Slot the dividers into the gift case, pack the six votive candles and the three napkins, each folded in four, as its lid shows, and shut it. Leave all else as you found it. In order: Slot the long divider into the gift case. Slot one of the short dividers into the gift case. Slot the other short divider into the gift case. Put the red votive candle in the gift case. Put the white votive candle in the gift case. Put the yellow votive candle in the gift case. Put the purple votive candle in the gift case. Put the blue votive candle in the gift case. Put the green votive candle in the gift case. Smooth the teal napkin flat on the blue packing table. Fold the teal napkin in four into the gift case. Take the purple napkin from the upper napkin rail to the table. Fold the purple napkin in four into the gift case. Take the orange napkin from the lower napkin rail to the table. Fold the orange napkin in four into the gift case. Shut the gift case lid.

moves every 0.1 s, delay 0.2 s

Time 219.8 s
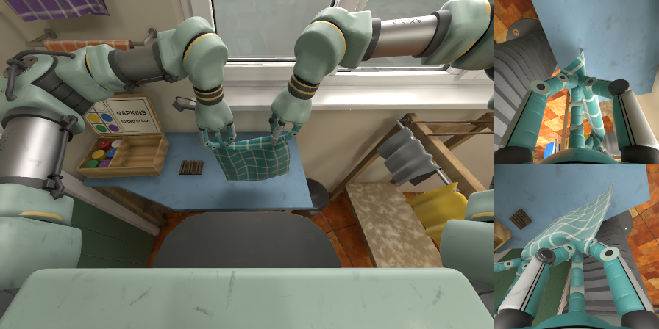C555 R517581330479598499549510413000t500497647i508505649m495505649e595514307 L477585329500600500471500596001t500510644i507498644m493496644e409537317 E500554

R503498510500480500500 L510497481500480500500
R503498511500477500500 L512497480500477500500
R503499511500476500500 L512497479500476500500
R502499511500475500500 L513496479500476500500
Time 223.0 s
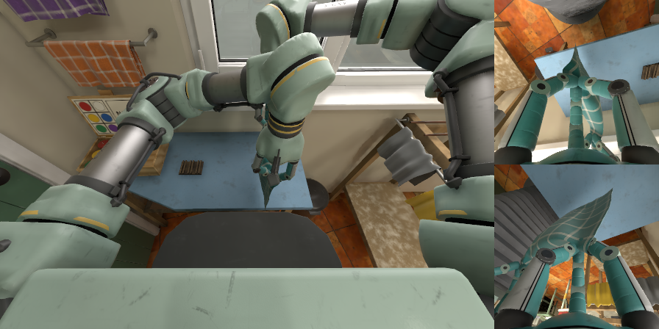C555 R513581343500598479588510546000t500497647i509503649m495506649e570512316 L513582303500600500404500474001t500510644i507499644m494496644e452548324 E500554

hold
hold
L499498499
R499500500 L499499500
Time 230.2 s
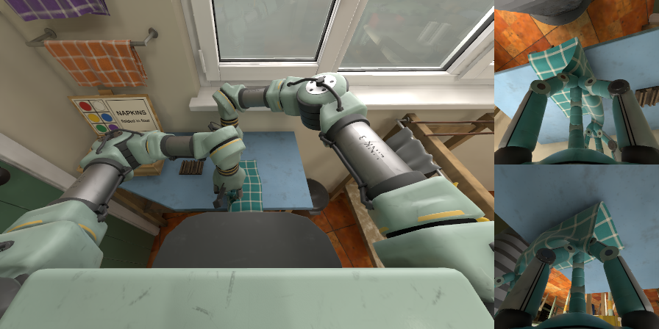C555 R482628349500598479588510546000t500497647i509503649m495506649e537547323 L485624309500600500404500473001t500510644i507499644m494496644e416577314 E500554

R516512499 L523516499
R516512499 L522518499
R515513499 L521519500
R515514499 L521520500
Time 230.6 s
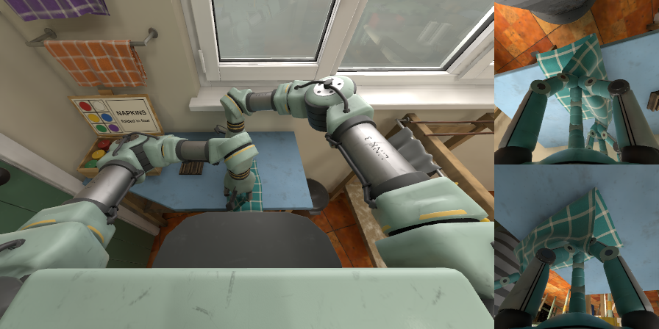C555 R488633349500598479588510546000t500497647i509503649m495506649e542549324 L493629309500600500404500474001t500510644i507499644m494496644e425581315 E500554

R515514499 L520520500
R514514498 L519520499
R513513498 L516519499
R511512498 L515517499
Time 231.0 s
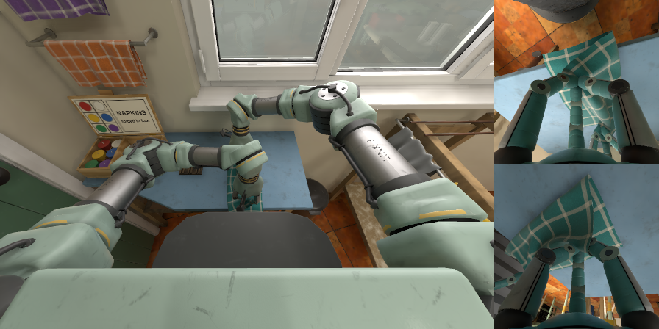C555 R492637349500598479588510546000t500497647i509503649m495506649e545552324 L499636309499600500404499473001t500510644i507499644m494496644e430585314 E500554

R509509499 L511513500
R506506499 L509509499
R504503499
hold
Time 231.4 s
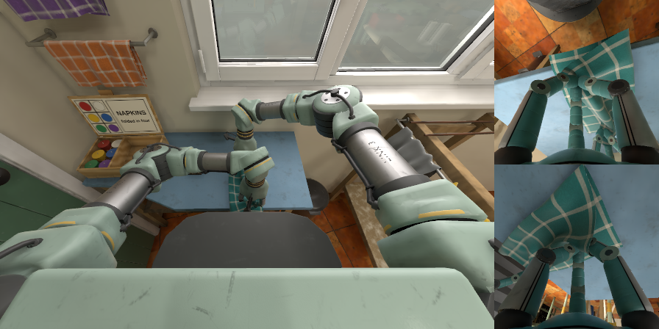C555 R495641349500598479588510546000t500497647i509503649m495506649e547553324 L503641310500600500404500474001t500510644i507499644m494496644e433588313 E500554

hold
hold
L500499499
hold
hold
R499499499 L499499499
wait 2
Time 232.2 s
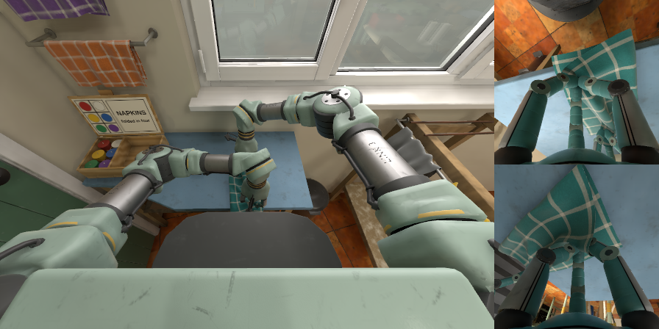C555 R496642349500598479588510546000t500497647i509503649m495506649e548554324 L504642309500600500404500474001t500510644i507499644m494496644e434589312 E500554

hold
R500498498
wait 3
R501499499 L501500499
R501500499 L501501499
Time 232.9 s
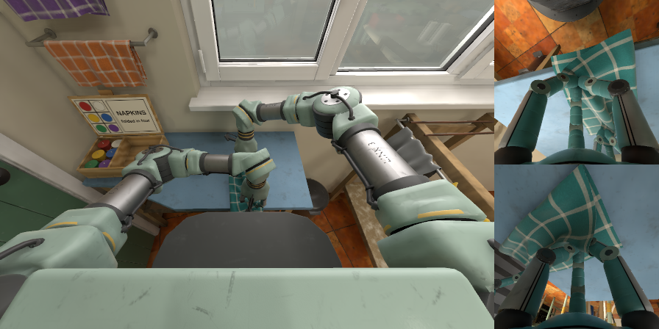C555 R496641349500598479588510546000t500497647i509503649m495506649e548554324 L503642309500600500404500474001t500510644i507499644m494496644e434589312 E500554

R501502500 L502503499
R501503500t500517490m523483482 L503503499
R501503500t500511493i480490487m517487487 L503504499
R502502500t500503497i489496494m507492494 L503503498t500491495i485505491m513509491
R502501500t500491500i501503498m494500498 Lt500493496i488504493m511507493
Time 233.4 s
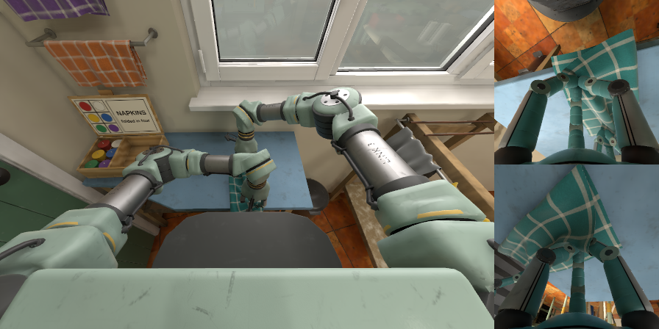C555 R496642350500598479588510546000t500497647i509503649m495506649e547555324 L504643309500600500404500474001t500510644i507499644m494496644e435590312 E500554

R501500500t500490500i502504498m493500498 L502500498t500494497i489503494m509506494
Rt500490500i501504497m493501498 Lt500495498i491502495m508505495
Rt500493500i501503498m497501500 Lt500496498i492501496m507505496
Rt500499500i501501500 Lt500497499i492501497
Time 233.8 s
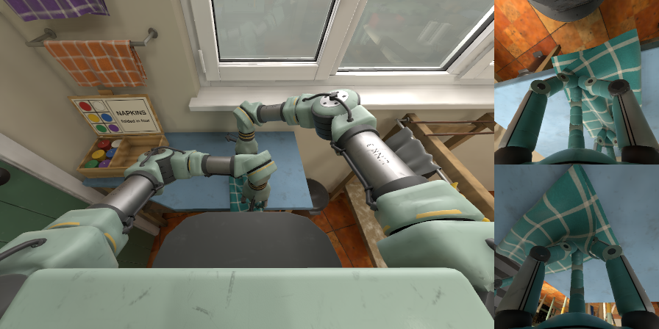C555 R496643350500598479588510546005t500490646i510505647m492505647e547555324 L504644309500600500404500474001t500510644i507499644m494496644e435590312 E500554

Rt500499501i503501501m498502501 Li493501497m506504497
R501499499t500499500 Lt500499499i496499498m503502498
Rt500499500 Lt500502501i502495501m497499501
Lt500505502i506493502m493497502
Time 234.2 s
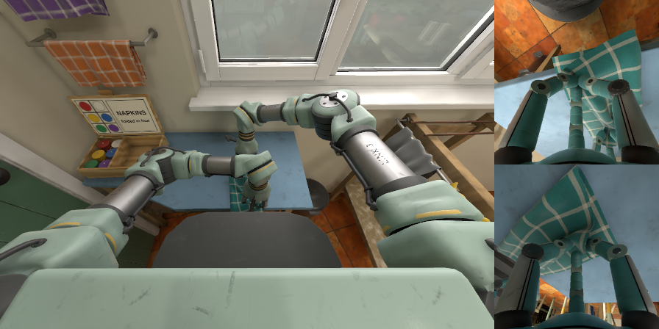C555 R496643350500598479588510546012t500485647i512507646m488507647e547555324 L505644309500600500404500474001t500511644i507499644m494496644e435590312 E500554

Lm493497502
R500498499 Li505496502
Rt500497500i502502500m497501500 L500499498t500504501i504497501m495497501
R500498500 Lm497498500
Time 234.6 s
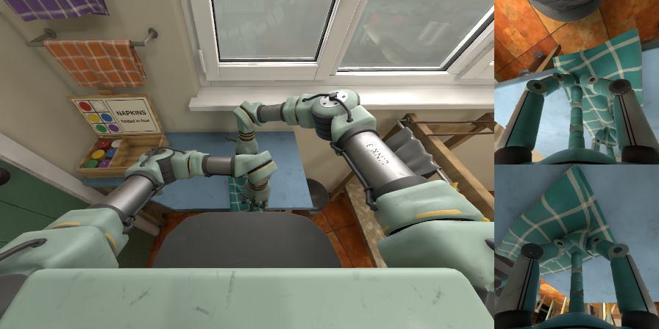C555 R496643350500598479588510546015t500484646i514508647m487508647e547556324 L505644309500600500404500474013t500515646i513493646m488493646e435590312 E500554

Ri502501500 L501499498i502499500
Lt500501500
R501499499t500497500i503501500m497502500 Lt500503500i503499500m497498500
R501499499
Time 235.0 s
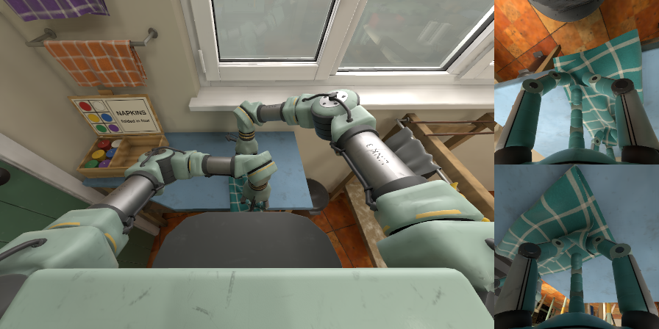C555 R496643351500598479588510546021t500481646i516509647m484509647e547556324 L505644309500600500404500474020t500518647i516491647m484491646e436591312 E500554

Li502499500
Ri501501500
Rt500497500i503502500m498501500 Lt500503500i503498500m498499500
R501498500 Lm498499500
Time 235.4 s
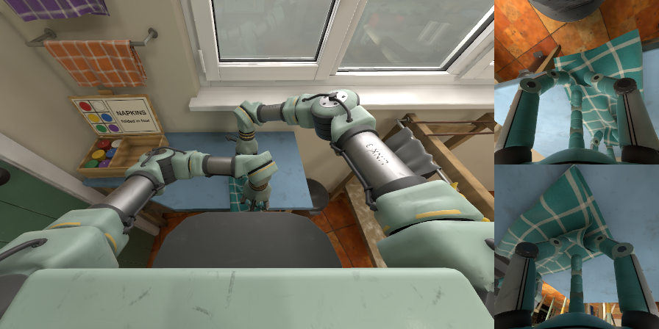C555 R496643351500598479588510546026t500479646i518510647m481511647e547556323 L505644309500600500404500473026t500521647i518490647m481489647e436591312 E500554

Rt500498500 L501499498
hold
Rt500497500i503502500m497502500 Lt500503500i503498500m497498500
hold
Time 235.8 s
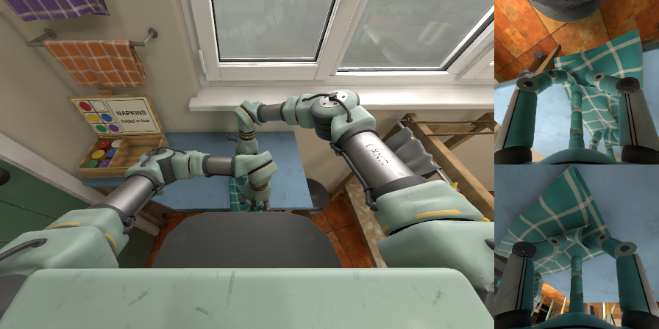C555 R497643351500598479588510546031t500476646i521512647m480511647e547556323 L505644309500600500404500473031t500524647i521488647m480488647e436591312 E500554

R500499499i502501500 Li502499500
hold
Rt500498500i502501500m498501500 Lt500502500i502499500m498499500
R501497499 L500497499
R501495500t500497500i503502500m497502500 L501495498t500503500i503498500m497498500
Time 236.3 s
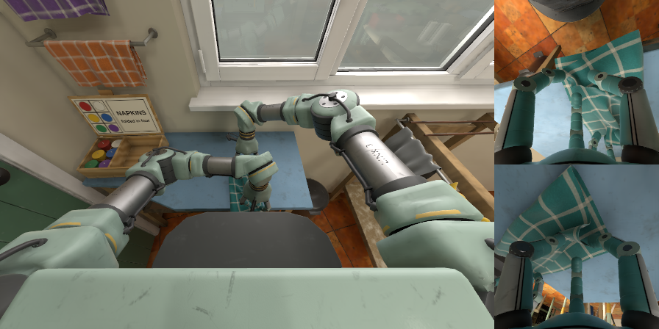C555 R497643351500598479588510546039t500472647i524514647m476514647e547556323 L505644309500600500404500474039t500528647i524486647m476486647e436591312 E500554

R502488502i502501500 L501488498i502499500m498499500
R503482504t500498500i502501500m497501499 L501481497t500503500i502499500m498499500
R504475505 L501475498
R505473504500501500500t500498500i502501500m498501500 L499473497500502500500i502499500m498499500
R508476499500505501500 L494476497501506499500i501499500
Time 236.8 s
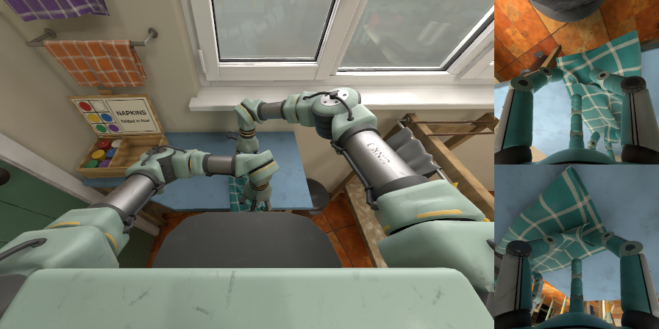C555 R497640352500598479588510546045t500470647i526515647m474515647e548553324 L505641308500600500404500473045t500531647i526485647m474485647e437588313 E500554

R513481494499509502500t500498500 L488481497502512497500t500501500i501499500m498499500
R517486487499512503500m499501500 L482486497503517496500
R520489484499514503500t500499500i501501500 L479490497504521496500t500502500i501499500
R521491481498516504500t500499500m499501500 L476491497504523495500
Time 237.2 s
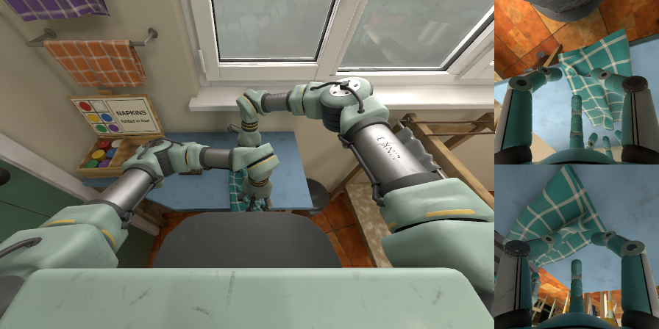C555 R500633352498598479590511542048t500468647i528516647m472516647e554548324 L504634308501600501402502480048t500532647i528484647m472484647e433584315 E500554

R521492480498517504500t500499500i502501500m499501500 L475492497504524495500i502499500m499499500
R521493480498517504500t500499500 L475493497504524495500
R521493480498517504500t500498500m498501500 L475493497504524495500t500502500m498499500
R521493480498517504500t500499500 L475493497505524495500
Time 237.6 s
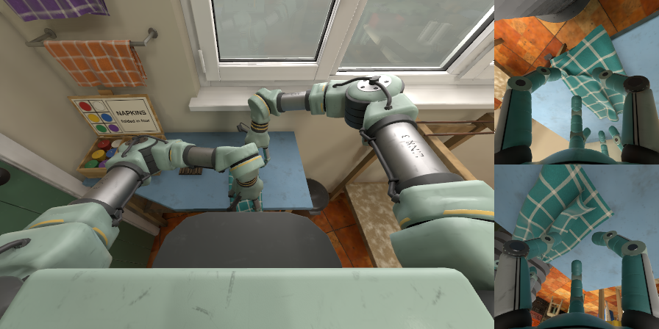C555 R506631347490597478595515526051t500466647i529517647m471517647e568547323 L496631307508600505400507505051t500534647i529483647m471483647e422581314 E500554

R521493480498517504500t500498500i501501500 L474493498505524495500i501499500
R522493480498517504500t500499500 L474493498504524495500
R521493480498517504500t500499500i502501500m499501500 L474493498504524495500t500501500i502499500m499499500
R522493480498517504500t500499500 L475493497504524495500
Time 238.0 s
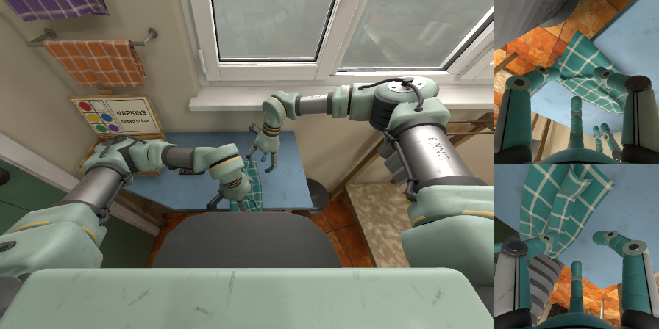C555 R511629342483596479598519510054t500465647i530517647m470518647e578547320 L490630307513599507405511527054t500535647i530482647m470482647e413580312 E500554

R521493480498517504500m498501500 L475493497505524495500t500502500m498499500
R521493480498517504500t500499500 L475493497505524495500
R521493480498517504500t500498500i501501500 L475493498504524495500i501500500
R521493480499516504500 L475493498504524495500
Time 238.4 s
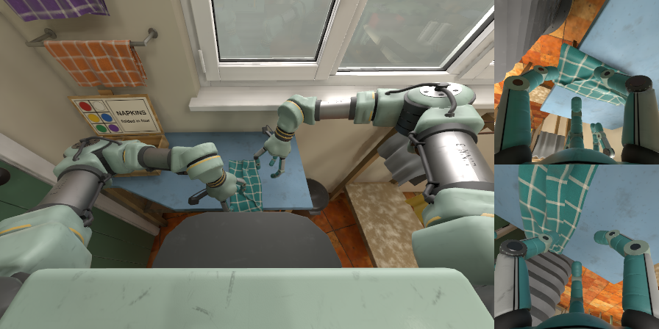C555 R519627336474595481597524489057t500463647i532518647m468519647e593547314 L481628306521597507417514554057t500537647i532481647m468481647e398576306 E500554

R521493480499516504500t500499500 L475493498504523495500
R518493482499514503500 L479494498504520496500
R514494486499511502500 L483495498503516497500
R509496491499507502500 L490496499502510498500
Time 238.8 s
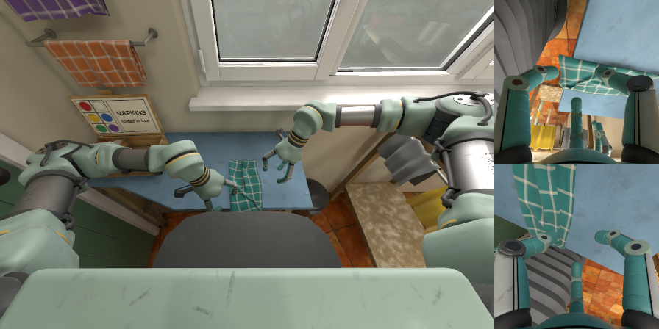C555 R525625330467593485592528472060t500462647i533519647m468519647e605548307 L474626306528596505435516574059t500537647i532482647m468481647e386573300 E500554

hold
hold
L499499499500501500500
hold
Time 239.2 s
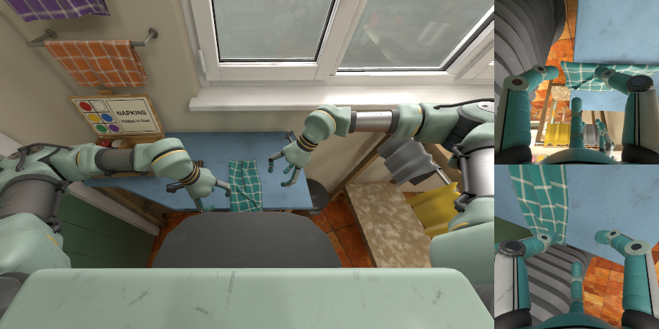C555 R528624328465593487589529465060t500462647i533519647m468519647e608548304 L471625306531595503444515581059t500537647i532481647m468481647e383571297 E500554

hold
hold
R499500497499502500500t500498500i502501500m498501500 L500500498501502499500t500501500i501499500m499499500
R498501495499504501500t500497500i503502500m497502500 L500501498503504498500t500502500i502499500m498499500
R497503490498508503500 L500503497506508497500
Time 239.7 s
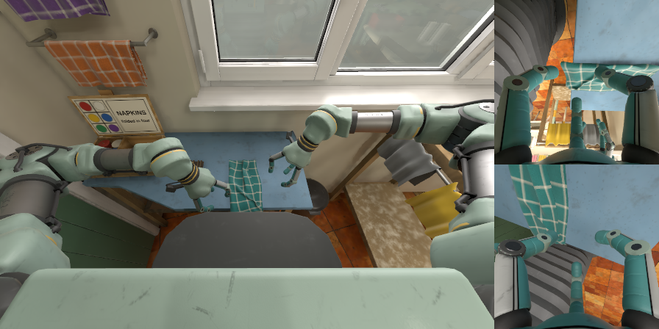C555 R528624327464592487589529464060t500461647i533519647m467519647e608548304 L470625306531595503445515582059t500538647i533481647m467481647e383571297 E500554

R496504486497511505500t500497500i503502500m497502500 L500504497508512495500t500502500i502499500m498499500
R496506483496514507500 L499506496511515494500
R495507481495515508500t500496500i503502500m497502500 L499506496512517493500t500502500i502499500m498499500
R495508480495517508500 L499507495513518493500
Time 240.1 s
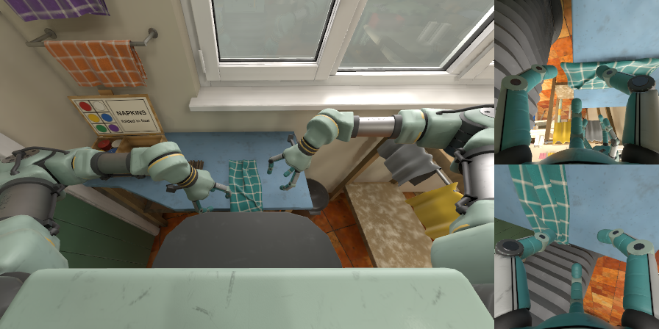C555 R527626325460591488585531457067t500458647i536521647m464521647e610550303 L470626306534594506452512587063t500540647i534480647m466480647e381572295 E500554

R494507479495517508500t500497500i503501500m497502500 L499507496513519492500t500502500i502499500m498499500
R495507479495517508500t500498500 L499507496513519492500
R494508479494517508500t500497500i503502500m496502500 L499507496513519492500t500502500i502499500m498499500
R494508479494517508500m497501500 L499508496513519492500
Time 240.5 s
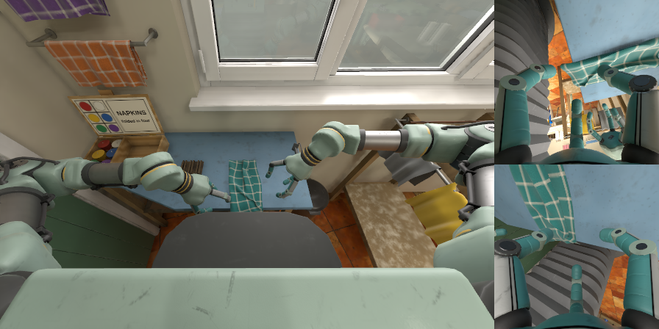C555 R525628319450586492571535439074t500454647i539523647m461523647e616557296 L470629305545589511473502596068t500542647i536479647m464479647e375574288 E500554

R494508479495517509500t500497500i503502500m497502500e512516482 L499508496513519493500t500502500i502499500m498499500
R494508479495517509500m498501500 L499508496513519492500
R494508479495517508500t500497500i503502500m497502500 L499507496514518492500t500502500i502499500m498499500
R494508479495517508500i503501500 L499507496513518492500
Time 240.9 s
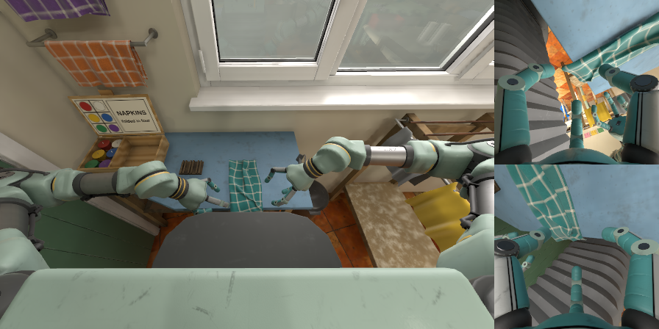C555 R523631313441581497555537425081t500451647i542525647m458525647e620562291 L470631304554583513493489599071t500544647i538478647m462478647e371575281 E500554

R494508479495517508500t500497500i503501500m498501500 L499508496513518492500t500502500i502499500
R494509480495517508500 L500509497513518493500i501499500
R494510481495516508500t500499500 L501510497512517493500
R493515484496513506500 L502514497510514495500e499500498
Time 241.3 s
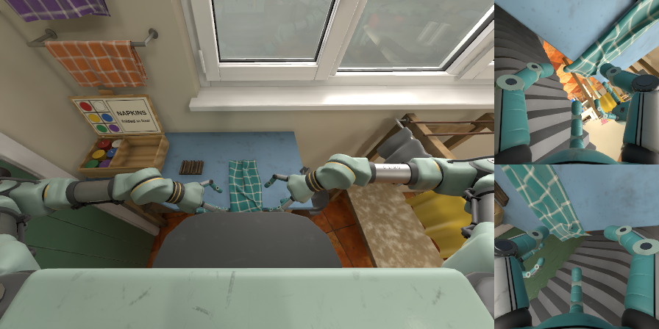C555 R521634308436576503540537416087t500449647i544526647m456526647e622567286 L470633303562577512509477597075t500545647i539478647m461477647e368575277 E500554

R493520488497509505500 L503518498507510496500
R492525493499505503500 L505522498
R493527496 L506524498502503498500
R494524498 L506521498
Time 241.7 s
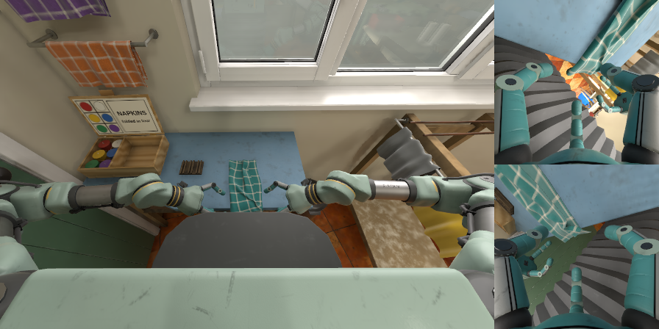C555 R518640303431572509525535410087t500448647i545526647m456526647e623577280 L471639303568572510522466591075t500546647i540477647m461477647e367576276 E500554

R496518498 L504516499
R498511499 L503509499
hold
R500501499
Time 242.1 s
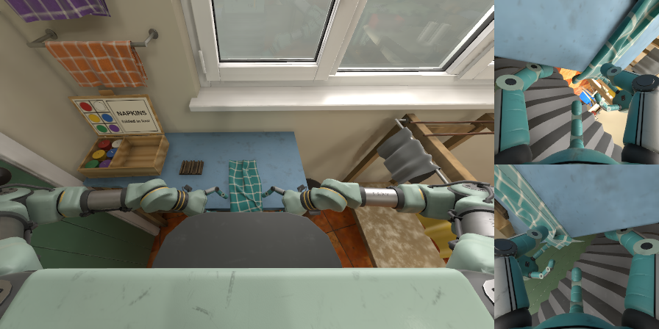C555 R517647303431572509524535410087t500448647i545526647m456526647e621581279 L473645303569571510523465591075t500546647i540477647m461477647e369580276 E500554

hold
L500499499
hold
R499499499
R494499500 L501499499
R488499501 L503499500
R479500503e484511515 L506499501
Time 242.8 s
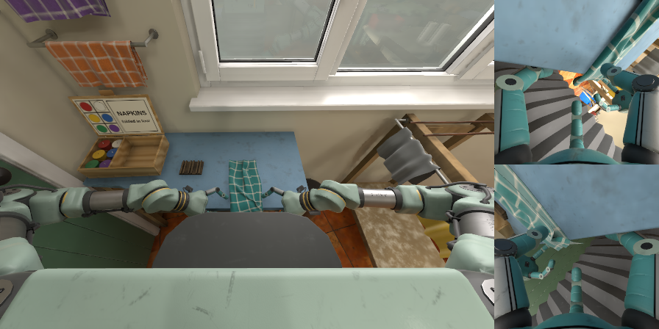C555 R517647303431572509524535410087t500448647i545526647m456526647e621582279 L473646303569572510523465591075t500546647i540477647m461477647e369580276 E500554

R471500503e478515519 L509499502
R465500503e473518521 L513499502
R463499501t500503500i497499500m502499500e471520519 L516498503
R468498500t500505500i494497500m506497500e475516516 L518498502
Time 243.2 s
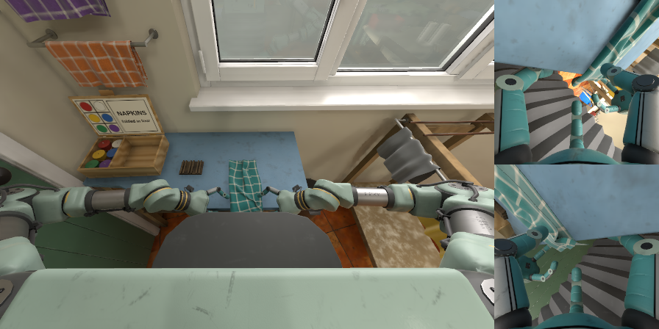C555 R512647304431572509524535410087t500448647i545526647m456526647e617584282 L474646303569572510523465591075t500546647i540477647m461477647e370581277 E500554

R476497499t500503500i498499500m503498500 L517499501t500498500i498501500m502501500
R487495498t500503500i496498500m504498500 L515499500t500499500i499500500m501500500
R495494498t500509499i490494498m510494498 L513499499i499501500m501501500
R500494498t500501500i499499500m501499500 L511499499t500499500
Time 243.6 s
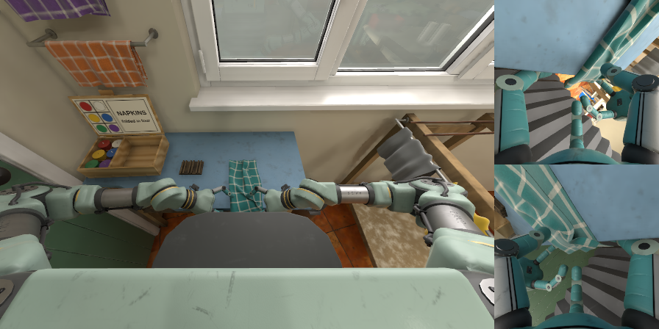C555 R501647304431572509524535410080t500452647i541524647m459524647e609590288 L480645304569571510523465591074t500545647i539477647m461478647e375585280 E500554

R502494499t500506499i493496499m508495499 L511499499i499501500m501501500
R502494499t500502501i500500501m500500501 L510499499
R503493499t500505499i494496499m506497499 L511499499t500498500i498501500m502501500
R503493499t500502500i499499500m500500501 L511499499t500499500i499500500m501500500
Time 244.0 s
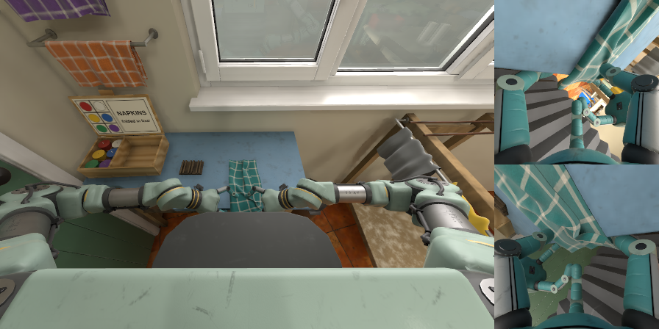C555 R500646304431572509524535410066t500458646i535520646m466520646e609590288 L483646304569572510523465591072t500544647i538478647m462478647e377587282 E500554

R503493499t500503499i495497499m505497499 L511499499t500499500i499501500m501500500e509503509
R502493498t500508499i490494498m511494498 L510499499t500499500i499501500
R502493498t500504501i497498501m503498501 L509498499t500496500i497502500m502502500
R502493498t500503501i499500501m500500501 L506497499t500495499i494503499m506504499
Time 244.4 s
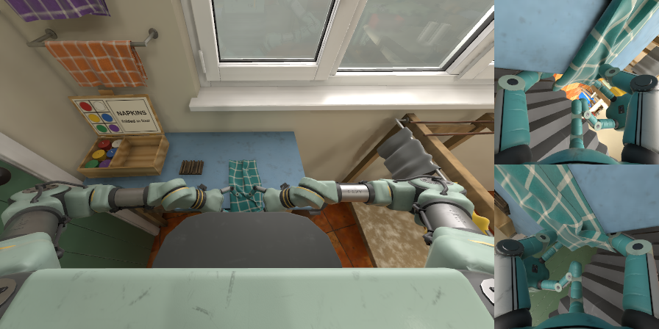C555 R501644304431572509524535410057t500462646i531518646m470518646e610589288 L487646304569572510523465591070t500543647i537479647m463478647e379588283 E500554

R503493499t500501500i498499500m502499500 L504496499i497502500m503502500
R503493499t500508498i489494497m510494497 L502495499t500496499i496502499m504503499
R503493499t500504500i497498500m503498500 L500494499t500491498i490506497m509506497
R503493499t500503501i500500501 L499493499t500486497i484510495m516509495
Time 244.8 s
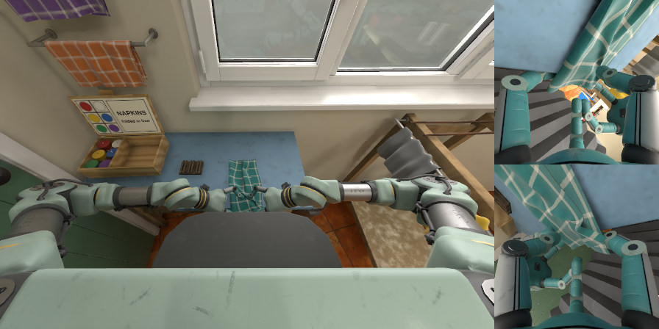C555 R502642304431572509524535410048t500466646i528516646m473516646e611588288 L488645304569572510523465591061t500539646i533481646m467481646e380589284 E500554

R503493499t500502502i501501502m498501502 L499493499t500487497i484509495m515508495
R503495501t500501500i499500500m501500500 L499493498t500488497i486508495m514508496
R502496502t500505498i493496498m508496498 L498493498t500493499i493504499m507504499
R502498504t500503500i498499500m501499500 L497493499t500507504i510494506m491495506
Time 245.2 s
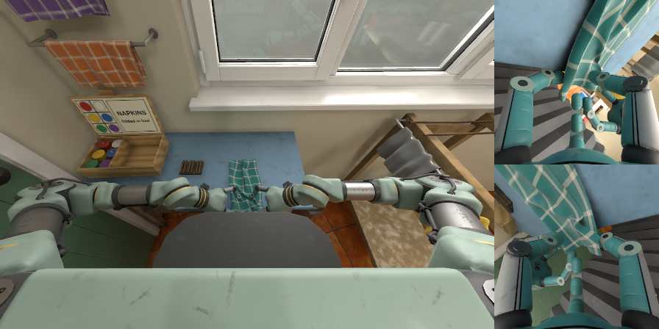C555 R503640304431572509524535410039t500471647i524514646m477513646e612587287 L488644304569572510523465591031t500525644i519489642m481489642e380588285 E500554

R502498506t500504499i497498499m503498499 L497492499t500509504i510495506m491495506
R502499506t500500501i501500501m498501501 L497492500t500505503i508496504m492495504
R501500506t500502499i496498499m504497499 L497493500t500498501i500500501m500500501
R501500504t500507498i490494496m511494496 L497495503t500497499i495502498m504503498
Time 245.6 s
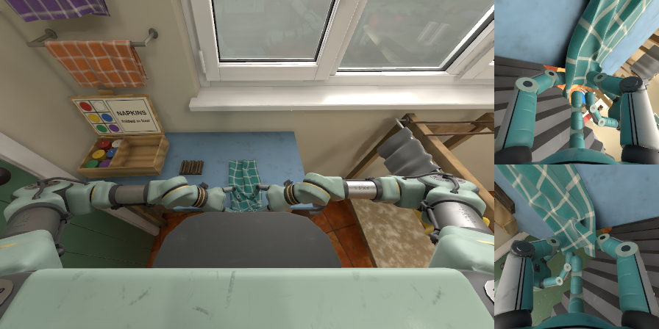C555 R503640305431572509524535410031t500476646i520512646m481511646e612585288 L488642304569572510523465591033t500526646i521488646m480488646e379587285 E500554

Rt500501500i499499500m501499500 L497497505t500498500i498501500m501501500
Rt500498501i504502502m495503502 L498499506t500495499i494503498m506503498
Rt500496502i507504503 L498499505t500499501i501499501m499499501
Li502499501
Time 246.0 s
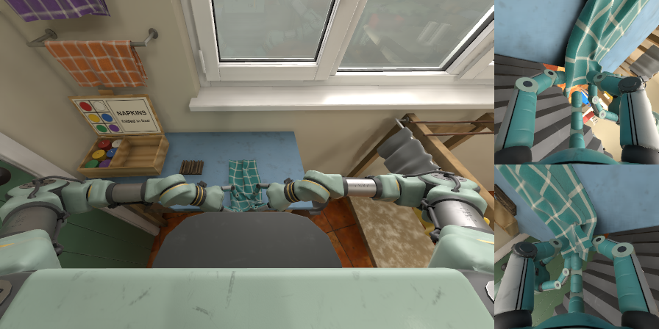C555 R504640307431572509524535410018t500480645i514508644m487508644e612585288 L487640305569572510523465591030t500525646i519489645m480489646e379586285 E500554

hold
Lt500501500
hold
hold
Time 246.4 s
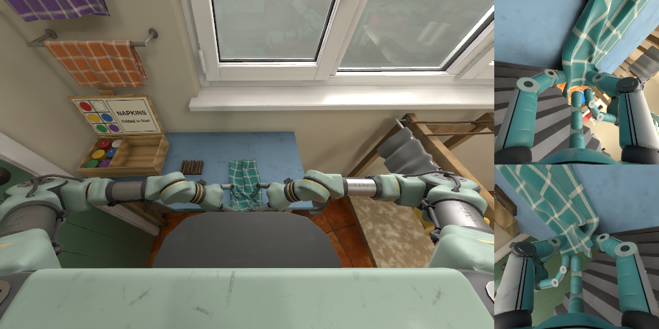C555 R504640307431572509524535410032t500476647i521512646m480512646e612585288 L486640306569571510523465591031t500524647i521488647m480488646e378585285 E500554

R499499501t500501500i499500500 L501500501
R499499503m501500500 L501500502t500499500i499501500m501501500
R498500506 L502500504
R498500508 L503500505
R498500507 L503500505
R498500506 L503499504
